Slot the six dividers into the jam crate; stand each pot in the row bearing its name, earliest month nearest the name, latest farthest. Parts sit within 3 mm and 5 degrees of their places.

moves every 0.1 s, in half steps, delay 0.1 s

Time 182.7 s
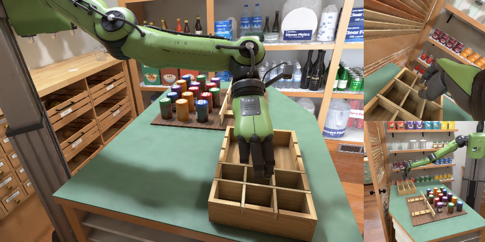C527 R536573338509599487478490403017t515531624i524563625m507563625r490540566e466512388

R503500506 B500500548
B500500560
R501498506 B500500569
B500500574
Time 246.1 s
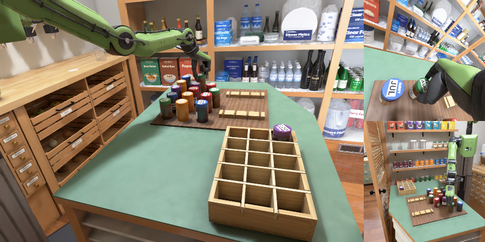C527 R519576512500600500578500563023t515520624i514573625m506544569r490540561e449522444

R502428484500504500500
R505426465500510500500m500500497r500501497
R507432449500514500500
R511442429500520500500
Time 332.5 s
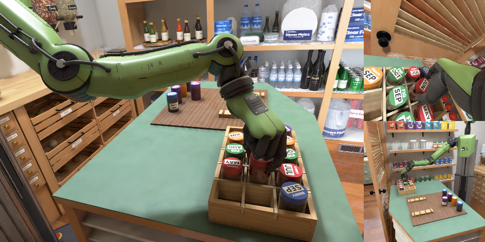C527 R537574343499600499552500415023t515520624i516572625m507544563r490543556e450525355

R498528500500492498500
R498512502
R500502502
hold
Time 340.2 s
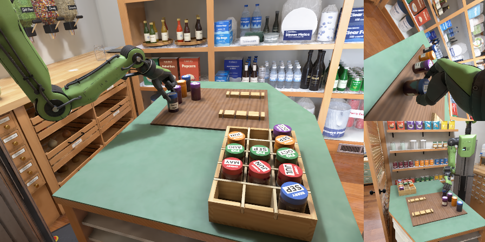C527 R485579461545588486531500595028t515517624i515576626m507544574r490540566e402556404

Rt500503500i500500499
Rt500502500i500495499
Rt500508499i501488498m500500498r500500498
Rt501514498i502482497m500500497r500500497
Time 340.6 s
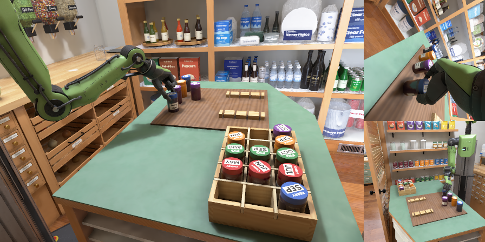C527 R485579461545588486531500595025t515519624i515575625m507544574r490540566e402556404

Rt501517497i502482497m500500497
R500494500t501518496m500500497r500500497
R500486498i502483496m500500497r500500497
R502468496500502500500m500500497
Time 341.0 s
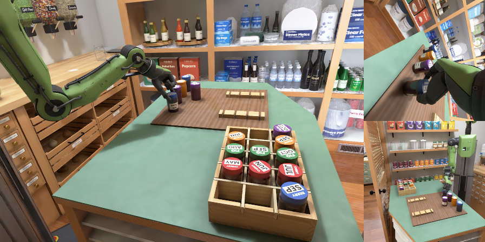C527 R485579461545588485531500595024t515519624i515572626m507544571r490540562e402556404

R505450487500504500500m500500497r500500497
R509436471500508500500
R513432451500516500500m500500497r500501497
R519438430500524500500
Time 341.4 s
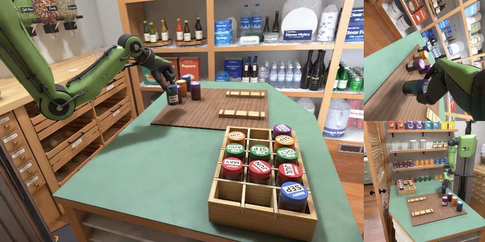C527 R486568457544588484535500594024t515519624i516572625m507544567r490540559e405556404

R526448411500530500500m500500497r500501498
R529460401500536500500
R530472397500538500500m500501498r500501499
R531482399498540500500
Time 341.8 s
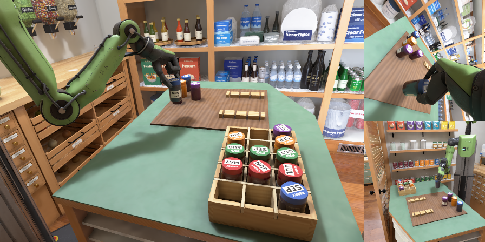C527 R491559438539588475555499583024t515519624i516572625m507544564r490541557e414555392

R531488401498540500500
R529492405498540500500r500501499
R527494407500540500500
R526496411500540500500
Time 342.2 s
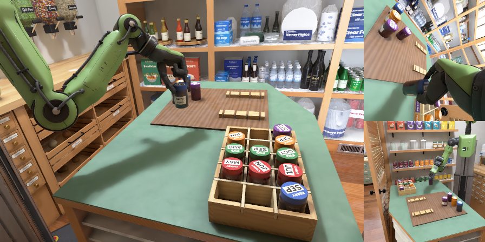C527 R497557418530588464577500564024t515519624i516572625m507545563r490543556e423551373

R526498413500540500500
R525498419500540500500
R525498423498540500500
R523498425498540500500
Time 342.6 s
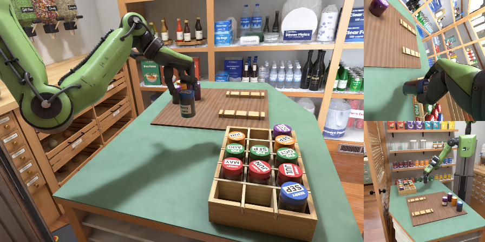C527 R502557400519589457592499539024t515519624i516572625m507545563r490543556e428544359

R521496430498540500500
R520498434500540500500
R520498436500540498500
R518498438500540498500
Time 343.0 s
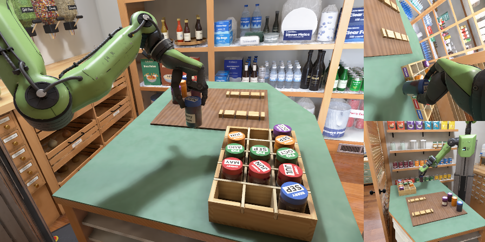C527 R506557386505588454599500511024t515519624i516572625m507545563r490543556e433538352

R518496440498538500500
R519496444498538500500
R517496446500540500500
R515498446500540500500
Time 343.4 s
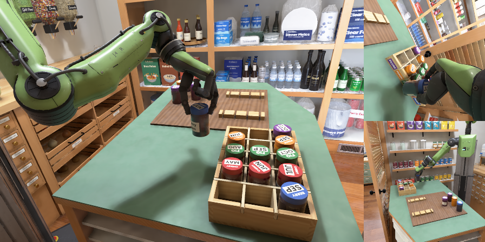C527 R509557374492588454599500483024t515519624i516572625m507545563r490543556e437533349

R515498446498540500500
R515498446498538500500
R517498446500538500500
R517498446500540498500
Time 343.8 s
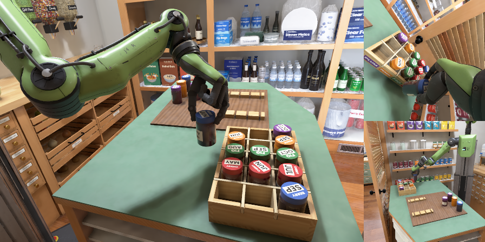C527 R512557363479588458590500456024t515519624i516572625m507545563r490543556e442530350

R515498444500540498500
R515496442498540500500
R516496440498538500500
R518498434498538500500t502518496i501484496
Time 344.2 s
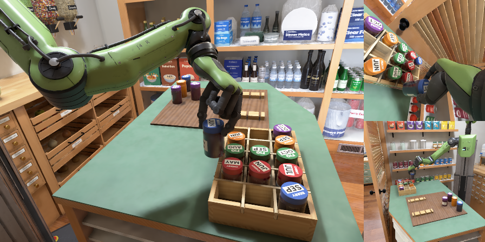C527 R515557351468588465573500432024t515519624i516572625m507545563r490543556e447526351

R519498426500538500500
R519498428500532500500
R514498440500520498500
R509498463498510498500
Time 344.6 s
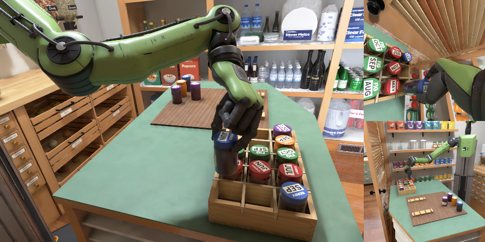C527 R519557337460588475554500416024t516520624i515572625m507545563r490543556e452520352

hold
R500496498
hold
hold
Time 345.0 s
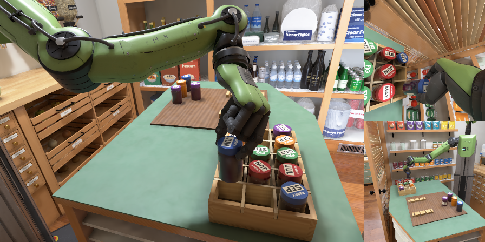C527 R520557334460588475552499414024t516520624i515572625m507545563r490543556e453518351

hold
Rt500518496
R498498502
hold
hold
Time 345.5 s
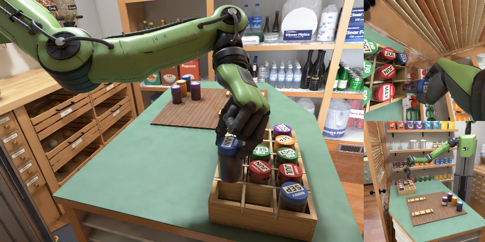C527 R520557334460588475552499414024t516520624i515572625m507545563r490543556e453518351

hold
R498516500502504502500
R498534498504508502500
R500554498506510501500t499518496i503483496
R500566498508508501500
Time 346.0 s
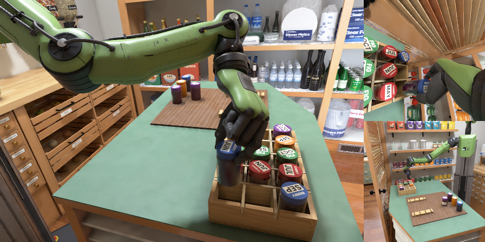C527 R519560334459588477549501413024t516520624i515572625m507545563r490543556e454519353

R500566500506498501500
R500558500502488500500
R498544500500484498500
R498534500500486498500
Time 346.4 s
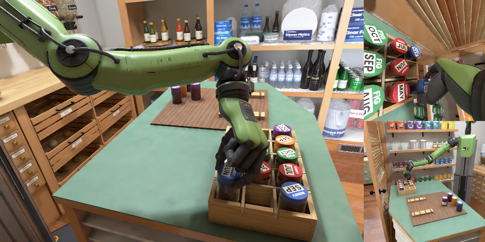C527 R519574334458589481550505413024t514520624i516573625m507545563r490543556e453522356

R500524502500490498500
R500516504500492500500
hold
hold
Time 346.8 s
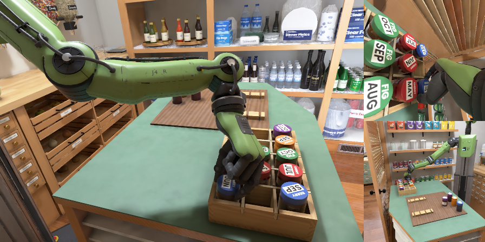C527 R519579333460589477557504418024t514520624i516572625m507545563r490543556e451524356

hold
Rt502517496
R500504500t502513498i501487498
Rt500504499i500496499
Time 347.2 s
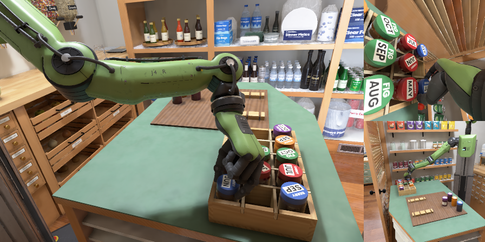C527 R519579334460589477557504418024t514520624i515572625m507545563r490543556e451525355

R500502500t500499500i500501500
Rt500498500i501502500
Rt500497500i501503500
Rt500497500i501504500
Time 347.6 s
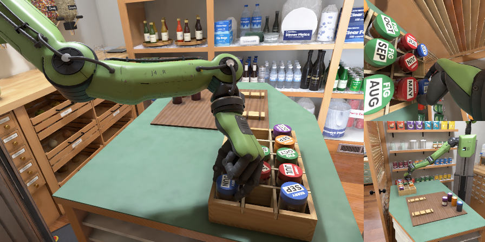C527 R519580334460589477557504418028t514517624i515574625m507545563r490543556e451525355

R502498500t500495500i499506500m500499505r500498504
R500490500500504500500i499505500m500498507r500499505
R500478500500510500500t501498500m500498508r500500506
R500460504500516500500t501500500m500500506r500499506
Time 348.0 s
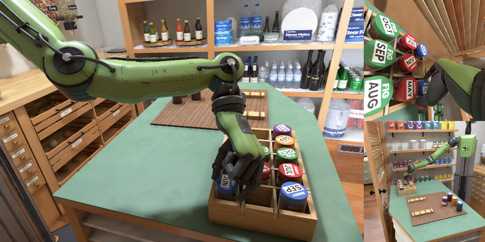C527 R519579334460589478556505417035t514512624i515580625m507543569r490542560e451524356

R501448514500518498500
R497450536502512496500m499501502r500498504
R494462563502500496500
R492480583503484494500m500500501
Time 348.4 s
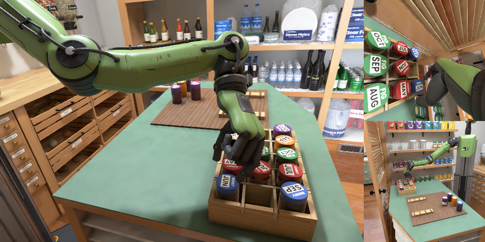C527 R519569339460590482548504412035t515512624i515581625m506544573r490540565e453522356

R491494593505472491500
R491500591507464491500
R490502585507462493500
R493502579507462493500
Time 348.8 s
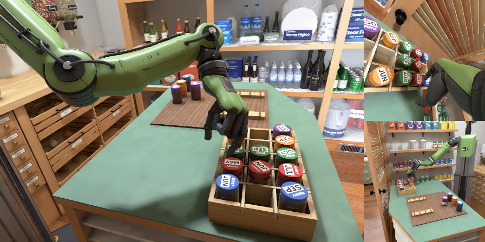C527 R518568357470593478565503424035t515512624i515581625m506543574r490540566e449528357

R493502579509462493500
R494502581511462493500
R492504587511464493500
R493502591513464491500
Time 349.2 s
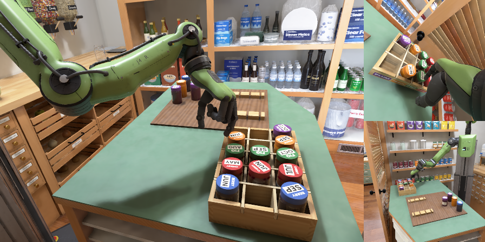C527 R517568373481595477584504445035t515512624i515581625m507543574r490540566e444533359

R493502597515464491500
R492504603517466492500
R492504609520468494500
R493502613522470494500
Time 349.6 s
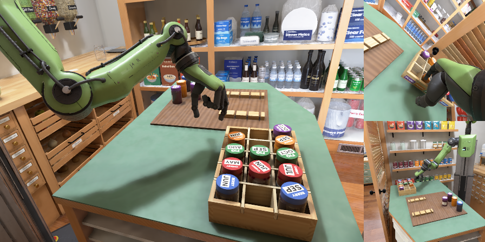C527 R515569393492598484595503468035t515512624i515581625m507543574r490540566e439539364

R493502615522472494500
R493504613522476494500
R493504613524478496500
R493504613524480496500
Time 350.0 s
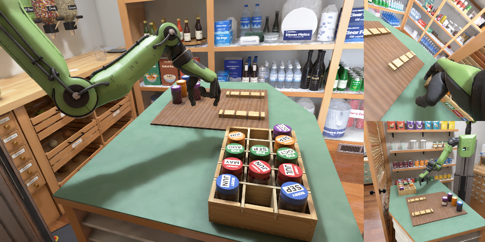C527 R515569417498600498599502488035t515512624i515581625m507543574r490540566e436544376

R491504615522482498500
R493502615522482498500
R493504613520484498500
R493504613520484500500
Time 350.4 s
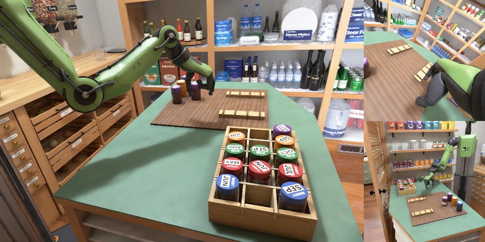C527 R513570441499599514600501501035t515512624i515581625m507543574r490540566e434547391

R493504613518484500500
R493502613518484500500
R493502613516486500500
R492504611514486501500
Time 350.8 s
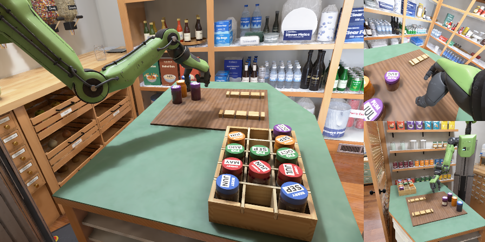C527 R512570465496597526599501513035t515512624i515581625m507543574r490540566e432546406

R494504605512486501500
R496502583510490501500
R497500557506494499500
R496500526504496500500
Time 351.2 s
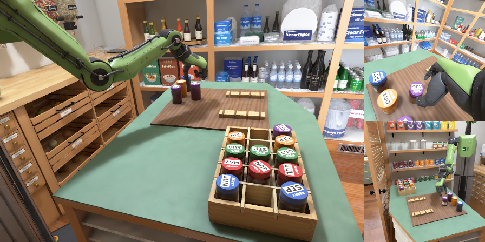C527 R511571485492594533598501521035t515512624i515581625m506543574r490540566e433541419

hold
R498500500
hold
R500504500
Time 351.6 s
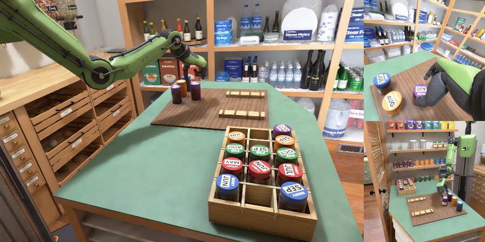C527 R511571487492594533597500522035t515512624i515581625m507543574r490540566e433541421

R500520500
R498538500
R498542500
R500536500
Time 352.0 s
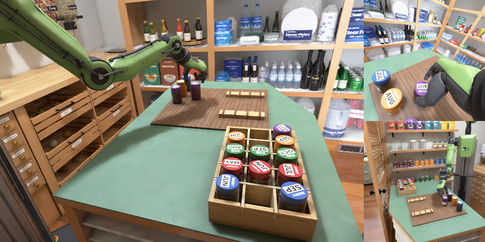C527 R511576487492594533597500522035t515512624i515581625m507543574r490540566e433541421

R500520500
hold
R500500500
hold
Rt500504500i500496500
Rt500505500i500495500
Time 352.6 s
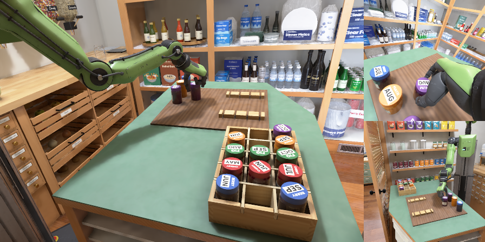C527 R511580487492594533597500522035t515512624i515581625m507543574r490540566e432541420

Rt500505500i500495500
Rt500504500i500495500
Rt500504500i500495500
Ri500501500
Rt500499500i500501500
Rt500505499i501493499r500500499
